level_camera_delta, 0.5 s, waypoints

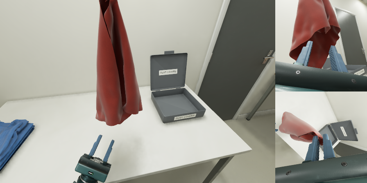R -71 -46 375, -5 83 55, 12 -55 83, 11. L -121 417 276, 38 -60 70, 92 33 -21, 40. Base. Head -11 34. Camera 1450, 0 57 82, 100 0 0

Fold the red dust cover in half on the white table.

R500500500500500500495 L539494511520492471500 B500500500 E499501
